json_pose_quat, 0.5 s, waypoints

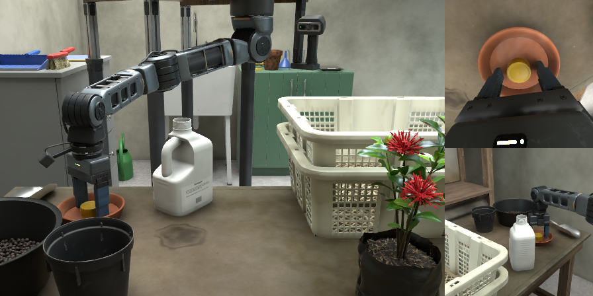R 457 -728 738, 0 -1 -100, -100 -8 1, 70. Camera 1245 -1125 1142, -66 69 -30, 72 69 1
{"arm": {"position": [0.457, -0.728, 0.738], "rotation": [0.006, 0.734, -0.680, 0.003], "gripper": 0.070}}

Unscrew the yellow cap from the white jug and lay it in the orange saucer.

{"arm": {"position": [0.457, -0.728, 0.800], "gripper": 0.094}}
